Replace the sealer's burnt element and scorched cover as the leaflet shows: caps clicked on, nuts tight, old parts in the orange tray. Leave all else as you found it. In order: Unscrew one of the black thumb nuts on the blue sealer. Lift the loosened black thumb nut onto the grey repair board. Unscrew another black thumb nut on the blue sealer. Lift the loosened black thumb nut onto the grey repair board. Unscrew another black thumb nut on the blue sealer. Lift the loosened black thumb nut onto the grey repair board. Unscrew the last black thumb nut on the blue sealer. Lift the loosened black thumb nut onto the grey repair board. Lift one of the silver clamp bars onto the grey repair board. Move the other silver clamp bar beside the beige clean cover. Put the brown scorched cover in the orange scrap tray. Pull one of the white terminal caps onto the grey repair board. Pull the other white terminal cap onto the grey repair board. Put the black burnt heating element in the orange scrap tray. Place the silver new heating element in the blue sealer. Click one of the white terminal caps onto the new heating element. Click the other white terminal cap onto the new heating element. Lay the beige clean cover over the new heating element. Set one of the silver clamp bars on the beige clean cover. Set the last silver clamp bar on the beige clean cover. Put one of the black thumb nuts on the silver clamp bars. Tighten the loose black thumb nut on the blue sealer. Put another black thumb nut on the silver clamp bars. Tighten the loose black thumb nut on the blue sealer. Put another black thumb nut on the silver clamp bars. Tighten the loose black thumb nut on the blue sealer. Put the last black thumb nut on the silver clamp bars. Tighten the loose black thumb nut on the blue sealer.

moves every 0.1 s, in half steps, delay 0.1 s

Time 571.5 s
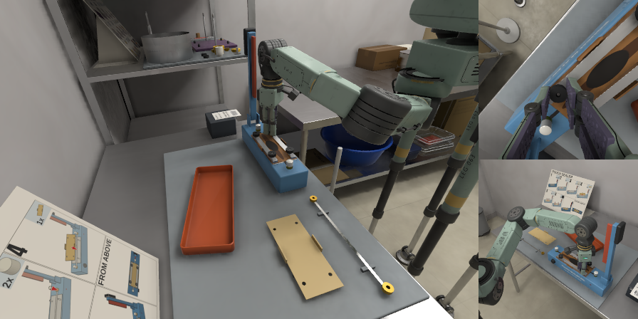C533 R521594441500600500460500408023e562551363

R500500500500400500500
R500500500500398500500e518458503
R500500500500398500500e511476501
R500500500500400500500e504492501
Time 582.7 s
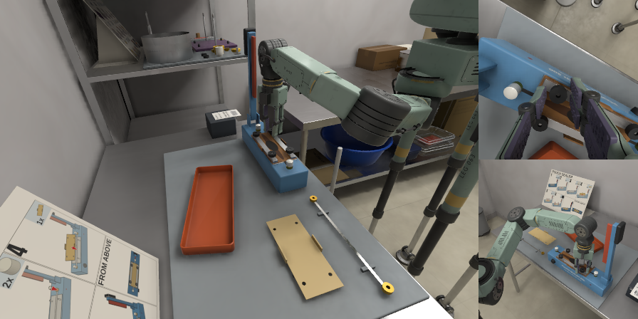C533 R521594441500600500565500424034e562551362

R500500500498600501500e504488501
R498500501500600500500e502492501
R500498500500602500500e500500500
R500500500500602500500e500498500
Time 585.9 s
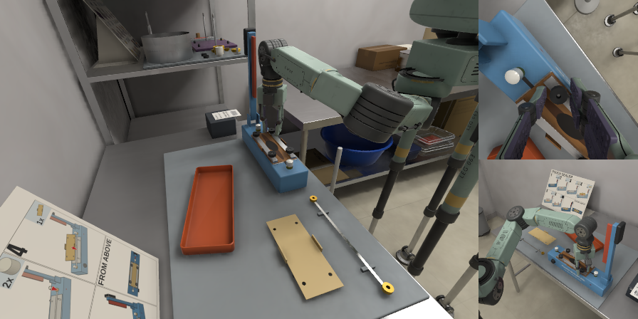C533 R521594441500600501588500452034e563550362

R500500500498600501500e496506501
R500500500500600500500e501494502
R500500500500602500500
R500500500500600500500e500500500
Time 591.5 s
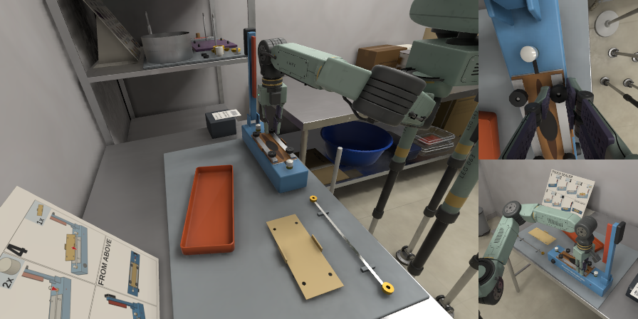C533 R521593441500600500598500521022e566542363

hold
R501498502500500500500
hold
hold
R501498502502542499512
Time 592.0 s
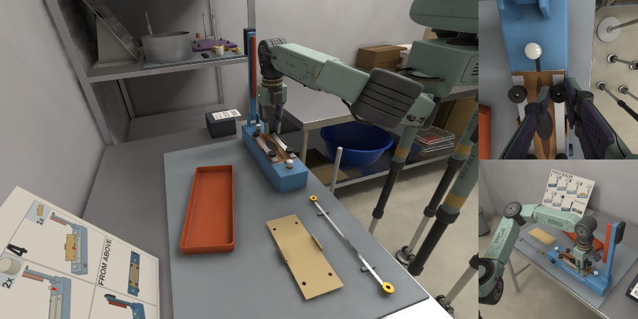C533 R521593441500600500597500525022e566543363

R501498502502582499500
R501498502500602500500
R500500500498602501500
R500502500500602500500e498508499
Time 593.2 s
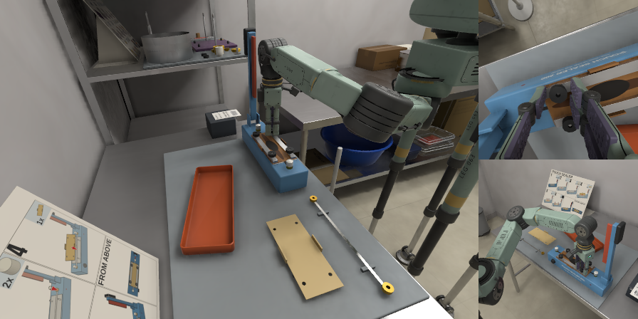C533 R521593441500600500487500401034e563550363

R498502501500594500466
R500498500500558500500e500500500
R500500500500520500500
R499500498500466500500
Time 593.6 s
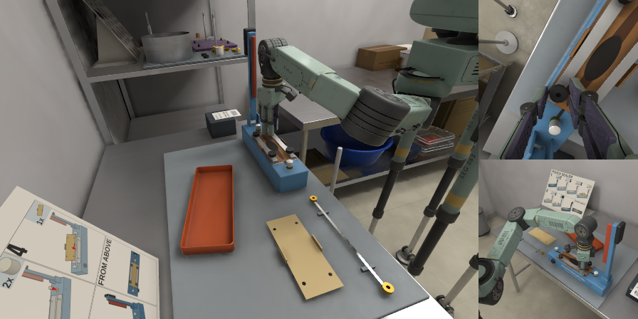C533 R521593441500600500432500427027e562551363

R500500500500422500500
R500500500500402500500
R500500500500398500500
R500500500500396500500
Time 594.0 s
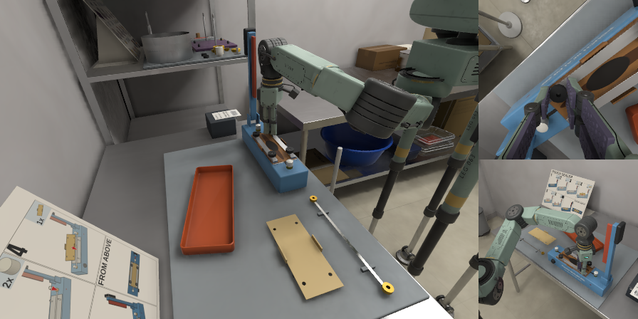C533 R521593441500600500469500405023e564547363

R500498500500400500500e509476504
R500498500500400500500e505488503
R500496500500398500500e500500500
R500496500500396500500e498500501
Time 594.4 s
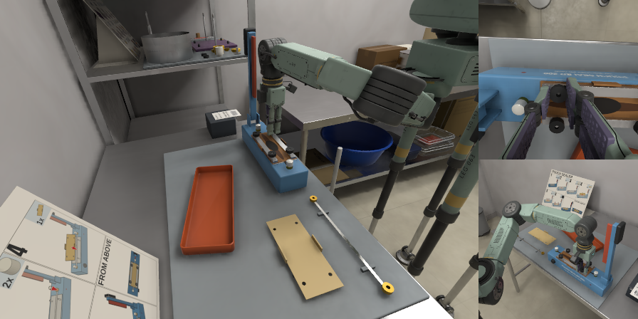C533 R521593441500600500542500409023e566541363

R500494500500398500500e502492501
R500494500500400500500e501498502
R500496500500398500500e502498499
R500500500500402500500e498506499
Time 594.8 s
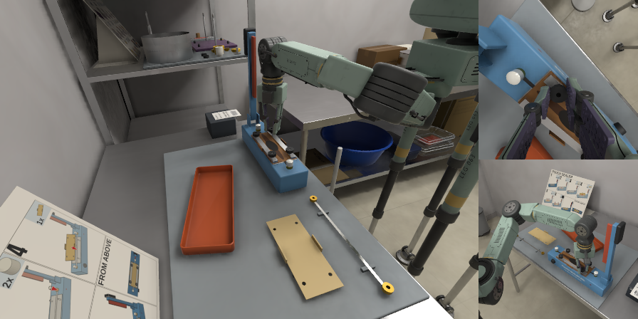C533 R521592441500600500593500463023e566541363

R502498499500406500500
R500498500500440500500
R500498500500476500500
hold
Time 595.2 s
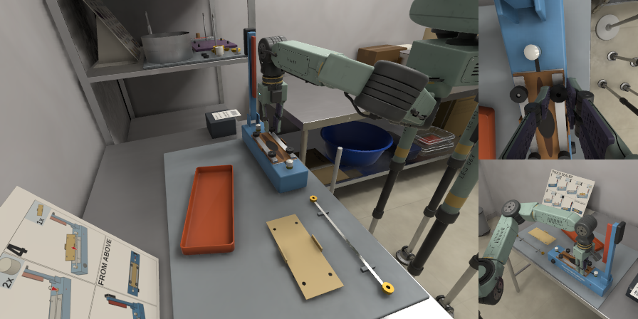C533 R521592441500600500597500523023e567540364

hold
R503490495
R504482484
R500480458
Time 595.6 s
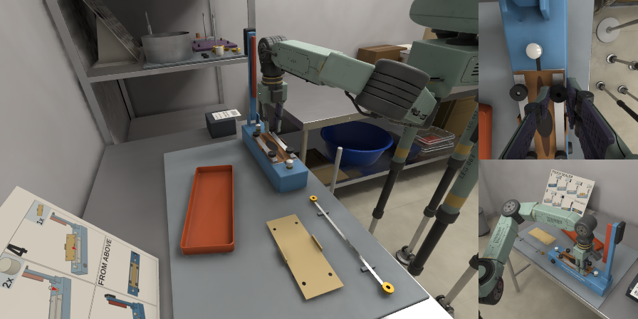C533 R521590440500600500597500525023e568539363

R490484438
R461488436500498500500
R427492448499496498500
R395496470
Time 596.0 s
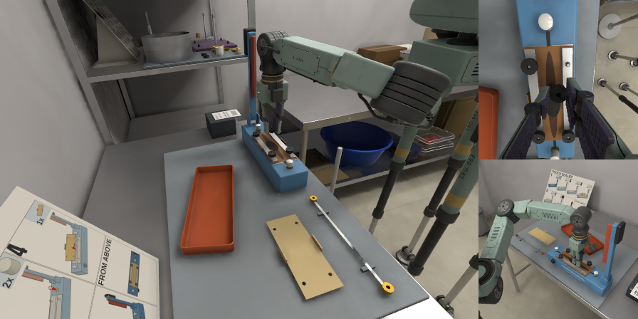C533 R518587429500600500597500526023e572540358

R380502489498498501500
R376514503499498502500
R379530508499498504500
R400556508499498504500
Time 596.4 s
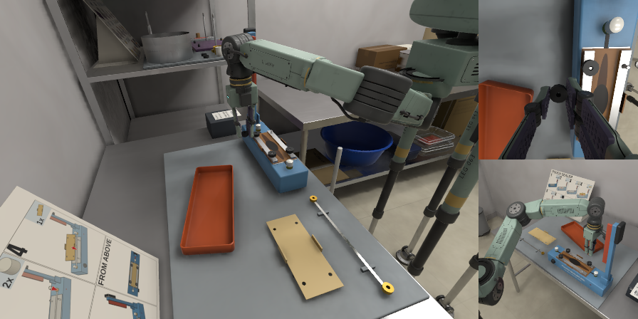C533 R494588426502600500596498528023e561543368

R421580506499496504500
R451588504
R478578502
R494560502
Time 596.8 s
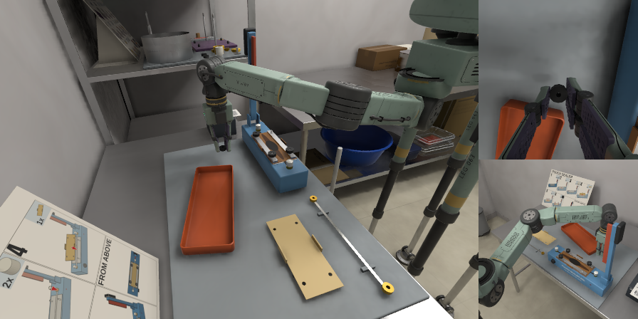C533 R477605427501600500595499530023e551553376

R499542502
R501522502
R501510502500500500514
R500502500
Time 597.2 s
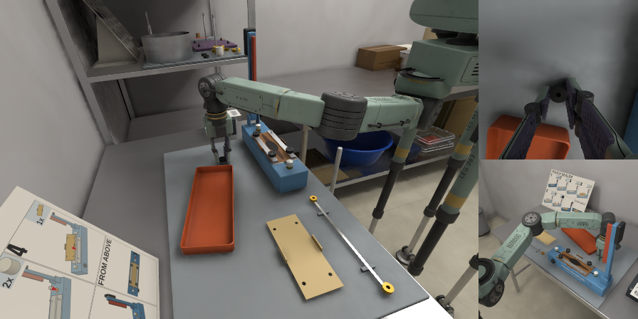C533 R476612427500600500596500530023e551556376

hold
hold
hold
hold
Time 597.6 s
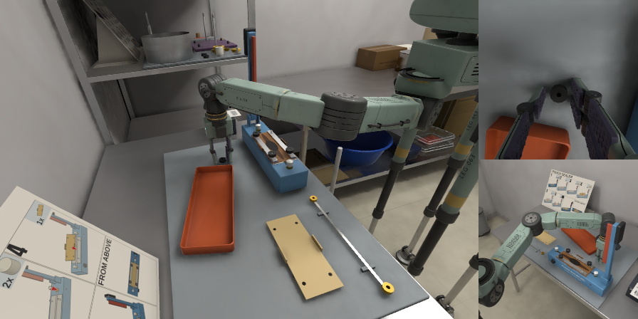C533 R476612427500600500596500530037e551556376

R500476500500498500500
R502446501
R511412503500498500500
R523394508500498500500
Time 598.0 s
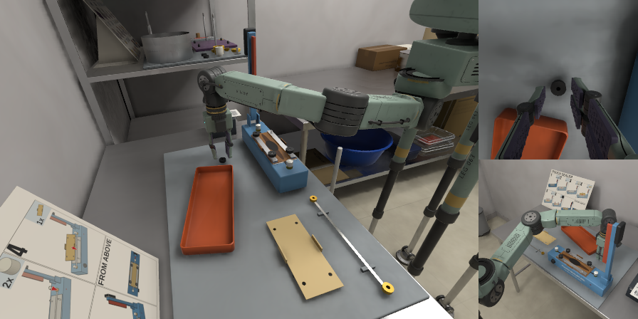C533 R477605427500600500595500530037e551554376

R546398514500496500500
R571420521500496500500
R591456528499496498500
R603484531499496498500
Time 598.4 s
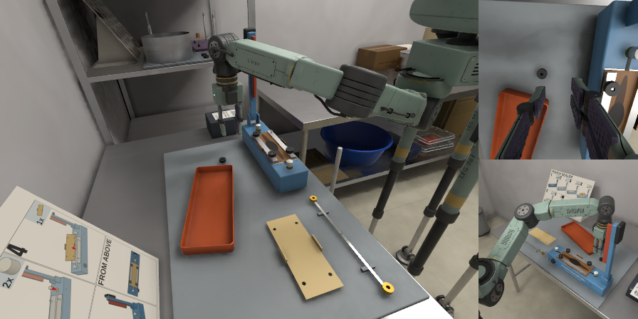C533 R488585431499600500594501533037e556543375

R591502528
R571508521
R541518513501498498500
R518522505
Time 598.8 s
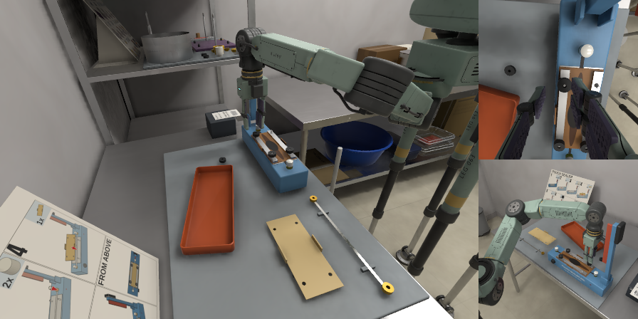C533 R506586436499600500594501534037e563539368

R506516500
hold
hold
hold
R499512502
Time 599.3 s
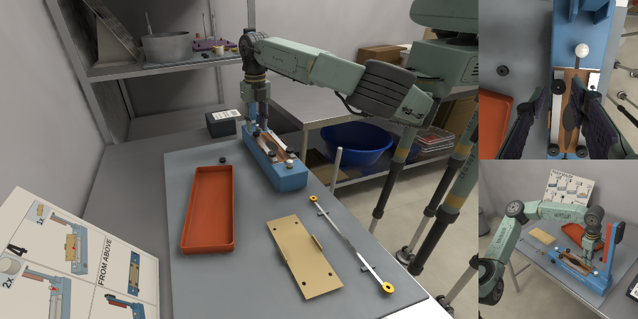C533 R507588436500600500594500535037e564540367

R499522502
R501526502
R500522500
R500514500
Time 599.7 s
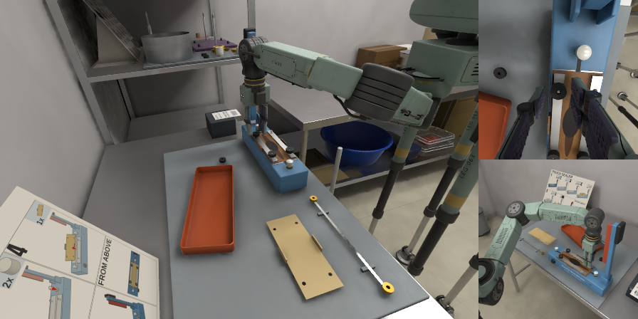C533 R507592437500600500594500535037e563541366

R500506500
hold
hold
R500500500500500500464
hold
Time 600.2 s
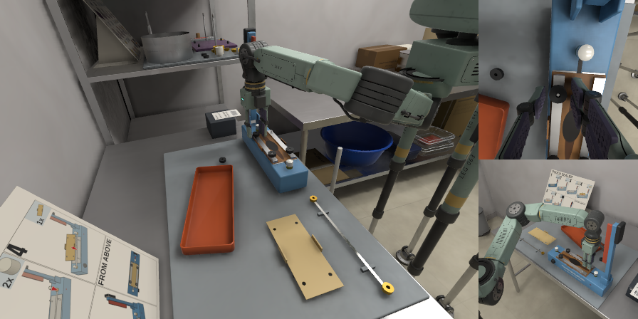C533 R507594437500600500594500535037e563542366

hold
hold
hold
hold
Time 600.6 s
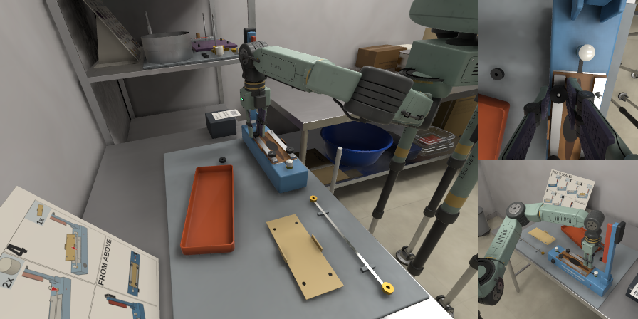C533 R507594436500600500594500535023e563542366

hold
hold
hold
hold
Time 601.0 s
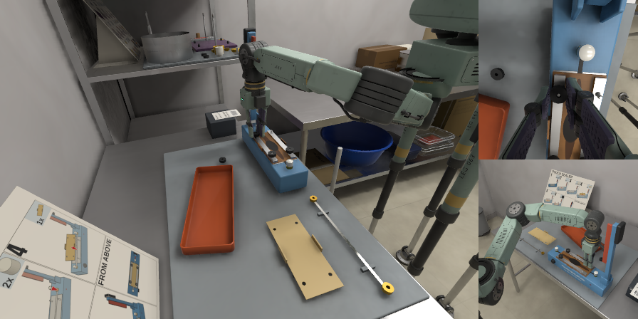C533 R507594436500600500594500535022e563542366

R502500499499458498500
R502500499500416500500e498502501
R502500499500396500500
R502500501500394500500e501494502
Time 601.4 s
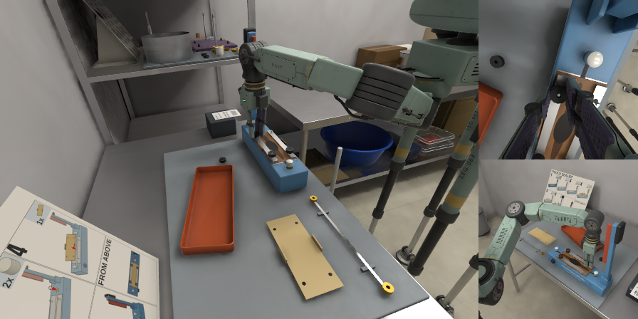C533 R507594436500600500579500561022e563542366

R501500502502396499500e498506499
R501500502502394499500
R501500502502394499500e498508499
R501500502502394499500e498506499
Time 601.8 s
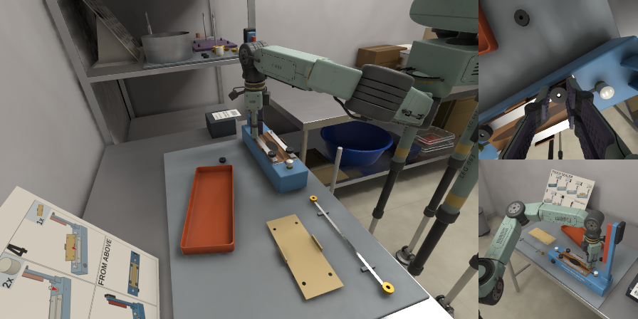C533 R507594436500600500514500599022e563541366

R501500502502394499500e498508499
R501500502500394500500e498504501
R501500502500394500500
R499500502500394500500e498502501
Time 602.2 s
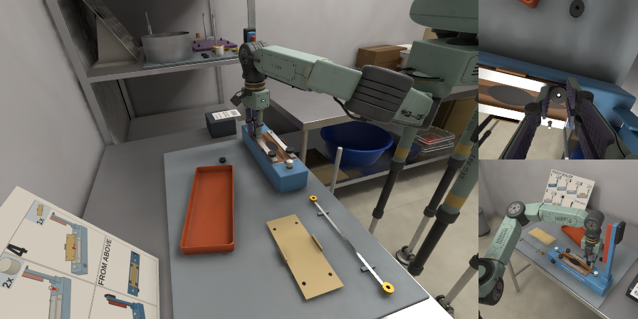C533 R507594436500600500433500574022e563541366

R499500502500394500500e499502498
R499500502500394500500
R499500502500394500500e502498499
R498500501500408500512
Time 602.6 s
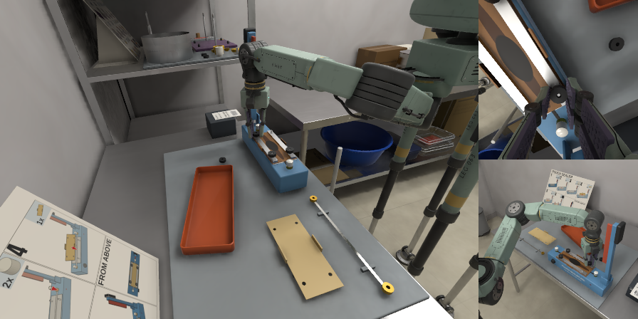C533 R507594436500600500401500516022e564540367

R498500501500484500500e495514497
R498500501501564502500
R500500500500604500500
R500500500500612500500
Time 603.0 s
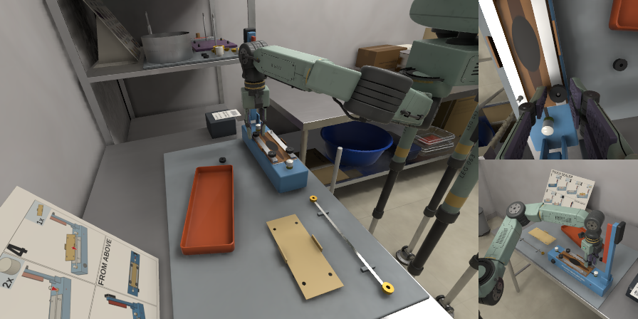C533 R507594437500600500400500501034e563543366

R500500500500612500500
R500500500500614500500e487538498
R500500500500612500500e491526498
R500500500500614500500e500502500
